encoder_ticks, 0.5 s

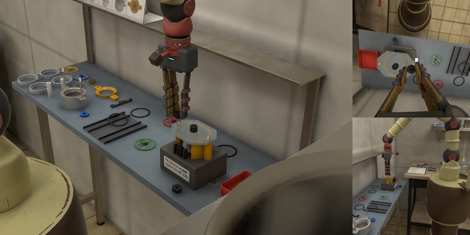R joints 19 5 32 98 0 43 -9, 514 -169 171, 0 0 -100, 18 98 0, 24. Torso joints 265. Camera -467 -687 748, 78 41 -48, 47 -88 0
2268,2108,2417,3169,2046,2541,1950,24,265

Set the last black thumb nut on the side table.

2279,2034,2462,3275,2042,2466,2000,19,265
